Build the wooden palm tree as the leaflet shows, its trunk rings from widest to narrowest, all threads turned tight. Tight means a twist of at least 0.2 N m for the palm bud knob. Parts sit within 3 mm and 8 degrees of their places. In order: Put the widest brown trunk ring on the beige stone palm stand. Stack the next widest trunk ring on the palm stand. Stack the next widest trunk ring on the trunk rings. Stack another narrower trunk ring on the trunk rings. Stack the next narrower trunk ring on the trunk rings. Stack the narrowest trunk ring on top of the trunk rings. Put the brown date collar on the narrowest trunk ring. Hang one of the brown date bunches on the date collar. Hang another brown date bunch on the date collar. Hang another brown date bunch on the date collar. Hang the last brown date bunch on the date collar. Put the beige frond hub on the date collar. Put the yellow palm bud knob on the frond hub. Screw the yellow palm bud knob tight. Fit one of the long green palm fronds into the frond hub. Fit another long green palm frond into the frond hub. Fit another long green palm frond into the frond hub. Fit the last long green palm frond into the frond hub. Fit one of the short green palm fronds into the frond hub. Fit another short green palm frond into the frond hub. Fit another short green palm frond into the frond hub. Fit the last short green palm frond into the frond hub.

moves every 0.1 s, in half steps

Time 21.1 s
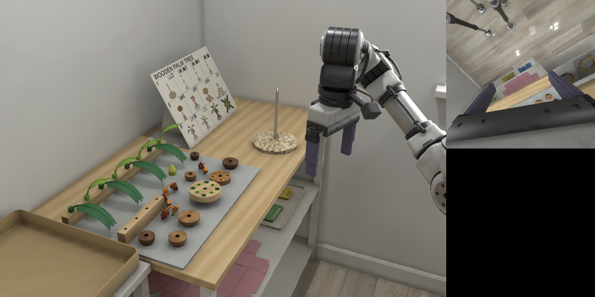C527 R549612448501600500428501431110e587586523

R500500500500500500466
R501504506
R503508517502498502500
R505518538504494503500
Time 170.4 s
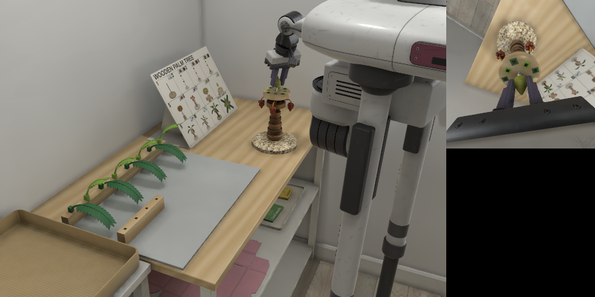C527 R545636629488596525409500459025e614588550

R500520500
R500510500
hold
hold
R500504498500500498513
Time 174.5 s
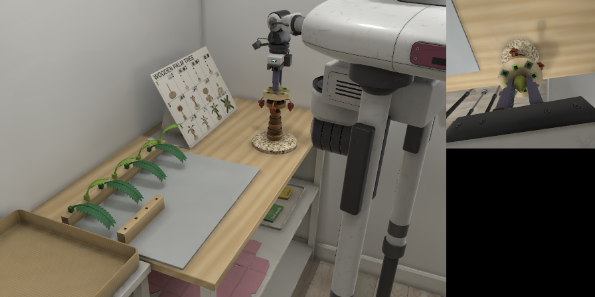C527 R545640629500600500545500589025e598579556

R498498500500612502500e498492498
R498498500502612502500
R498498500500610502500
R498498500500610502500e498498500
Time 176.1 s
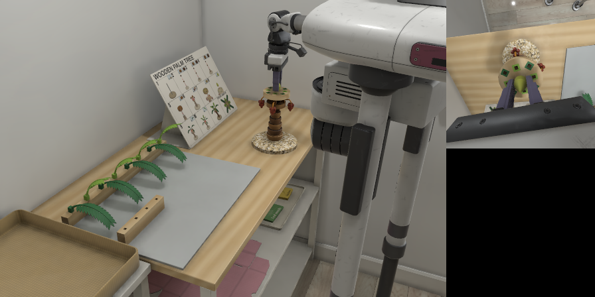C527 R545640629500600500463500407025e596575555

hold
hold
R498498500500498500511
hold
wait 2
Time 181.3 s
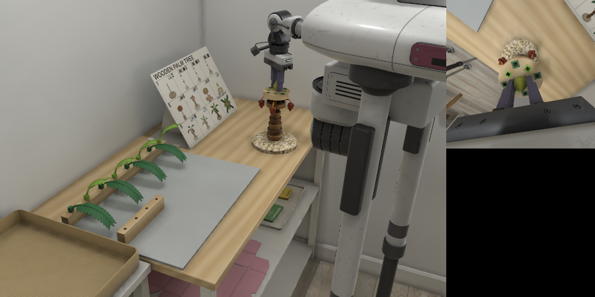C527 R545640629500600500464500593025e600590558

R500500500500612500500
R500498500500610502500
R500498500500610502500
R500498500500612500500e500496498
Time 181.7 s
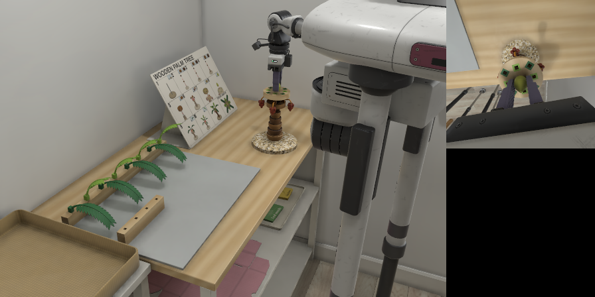C527 R545640629500600500541500591025e600588558

R500498500500612500500
R500498500500610502500
R500498500500610500500
R500498500500610500500
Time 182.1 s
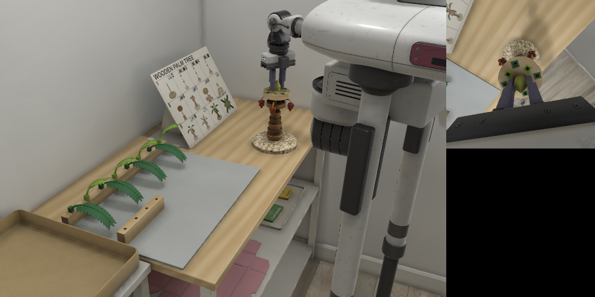C527 R545640629500600500594500535025e599586558

R500498500500610502500
R500498500500612500500
R500498500500612500500
R500498500502610502500
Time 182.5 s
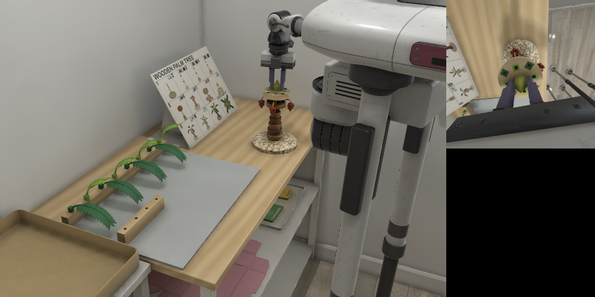C527 R545640629500600500591500458025e599583557

R500498500502610500500
R500498500500610502500
R500498500500612502500
R500498500500612500500
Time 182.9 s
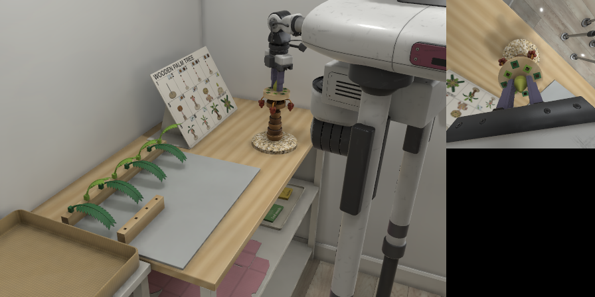C527 R545640629500600500534500406025e598580556

R500498500500610500500
R500498500500610502500
R500498500500604500500
R500496500500568500500
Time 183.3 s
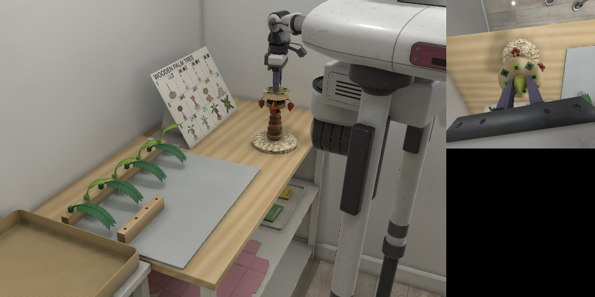C527 R545640629500600500461500408025e597576556

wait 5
R500494500
hold
hold
R498494500502500500511
hold
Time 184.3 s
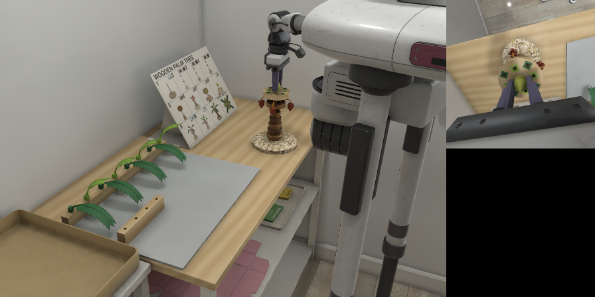C527 R545640629500600500457500410025e597575555

hold
hold
R502502500498492500500
R502504500498478500500
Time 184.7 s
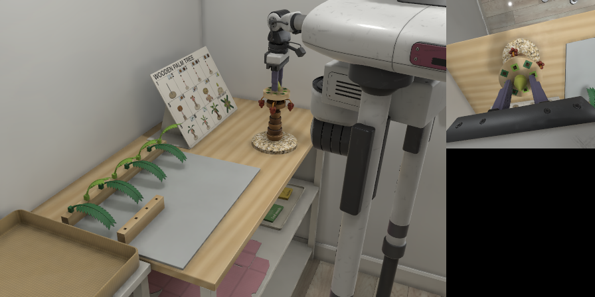C527 R545639629500600500461500408036e596575555

R500502500500450500500
R500502498500416500500
R502500500500392498500
R500502500500384498500
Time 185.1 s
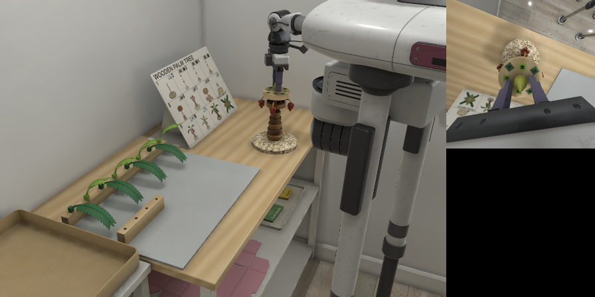C527 R545640629500600500521500402036e597578556

R500500500500384500500
R500502500500384500500
R500500500500384498500
R500500500500384498500
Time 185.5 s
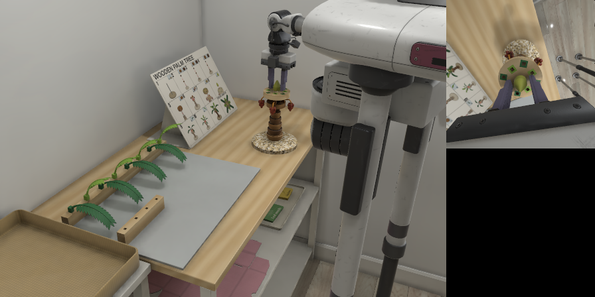C527 R545640629500600500586500449036e599581557

R500500500500382500500
R500500500500382500500
R500500500500384500500
R500500500500384498500
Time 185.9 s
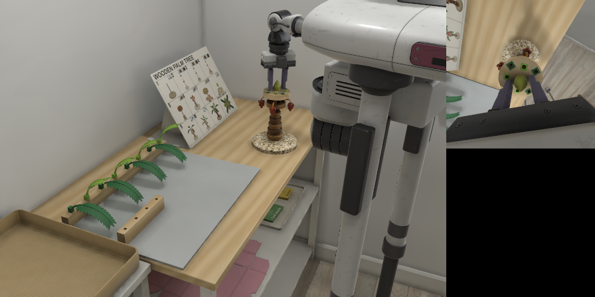C527 R545640629500600500596500530036e599585557

R500500500500384498500
R500500500500384500500
R500500500500384500500
R502500500500384500500
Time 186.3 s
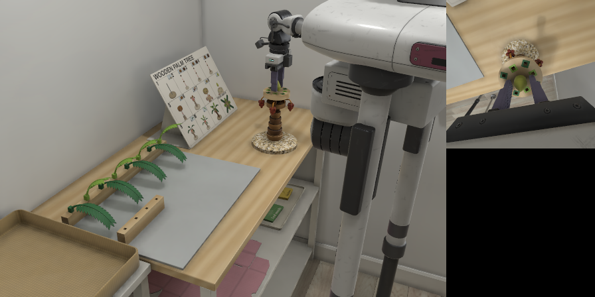C527 R545640629500600500543500590036e600587558

R500500500500382498500
R500500500500382498500
R498502500500384500500
R500502500500384500500
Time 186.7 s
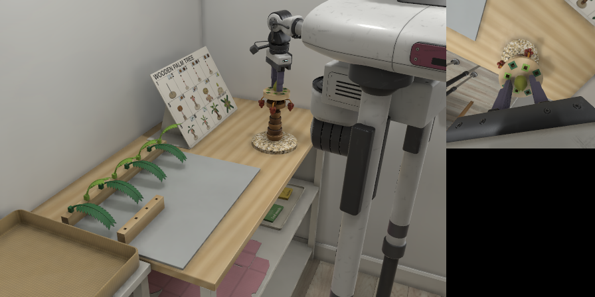C527 R545640629500600500462500592036e600590558

R502500500500384500500
R500500500500384498500
R500500500500384498500
R498500500500382498500
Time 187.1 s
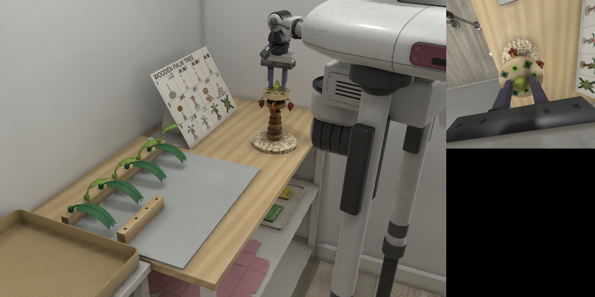C527 R545640629500600500410500544036e600592559

R500500500500408500500
R500500500500452500500
hold
hold
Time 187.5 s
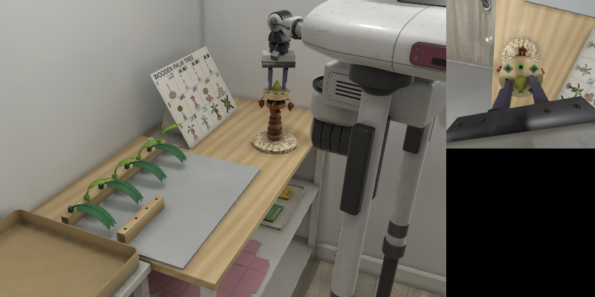C527 R545640629500600500400500503036e600593559

R500500500500500500464
hold
hold
hold
hold
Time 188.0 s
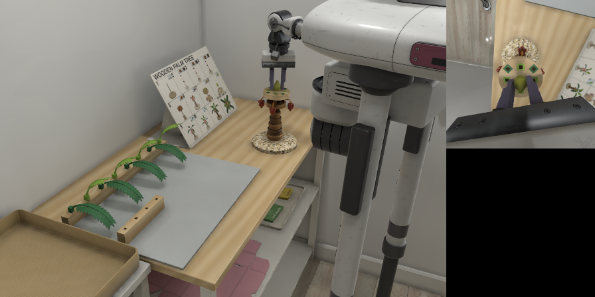C527 R545640629500600500400500503025e600593559

hold
R500500498500524500500
R500500498500566500500
R500500500500598500500
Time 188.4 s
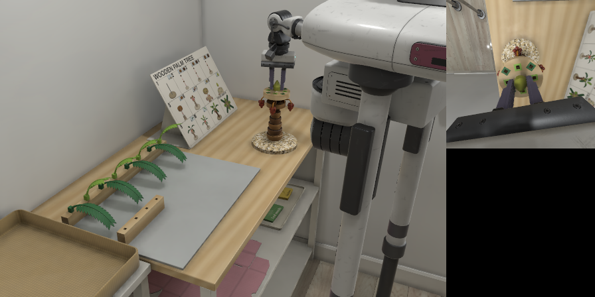C527 R545640629500600500403500523025e600592559

R500500500500610502500
R500500500500612502500
R500500500500612502500
R500500500500610502500
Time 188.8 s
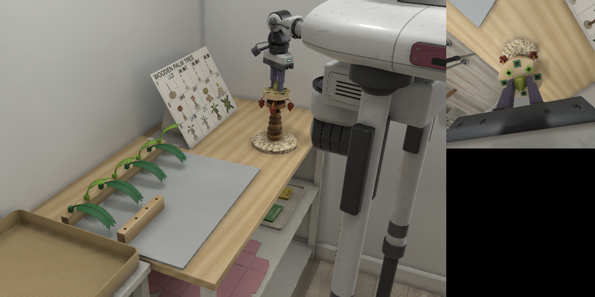C527 R545640629500600500456500590025e600590558

R500500500500610502500
R500500500500610502500
R500498500500612500500
R500498500500612500500
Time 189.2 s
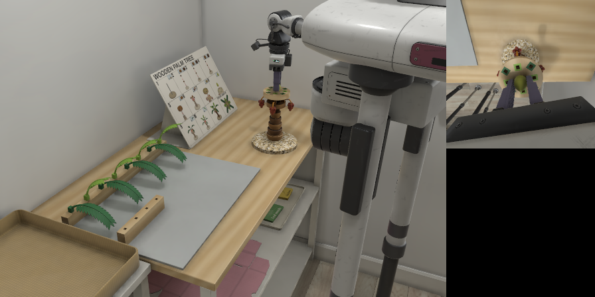C527 R545640629500600500533500594025e600588558

R500498500500610500500
R500498500500610502500e503496496
R500498500500610502500
R500498500500612500500
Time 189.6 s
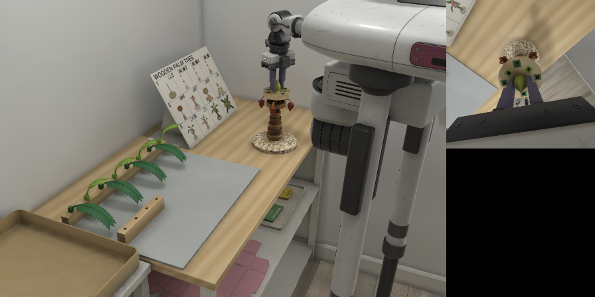C527 R545640629500600500585500552025e600587558

R500498500500612500500
R500498500500610500500
R500498500500610500500
R500498500500610502500
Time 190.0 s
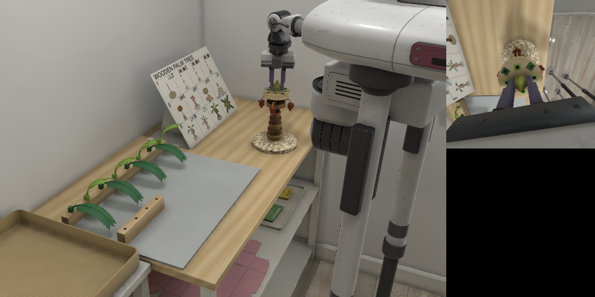C527 R545640629500600500594500467025e599584557

R500498500500612502500
R500498500502612502500
R500498500502610500500
R500498500500610500500
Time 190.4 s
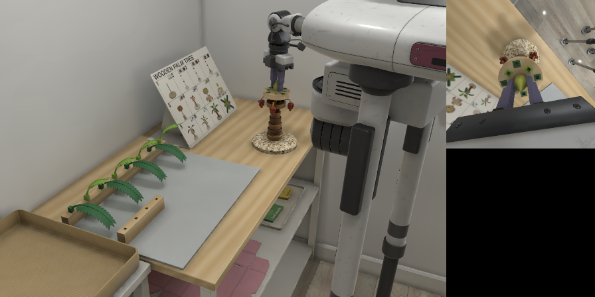C527 R545640629500600500543500410025e598580556

R500498500500610502500
R500498500500612502500
R500498500500612502500
R500498500500588500500
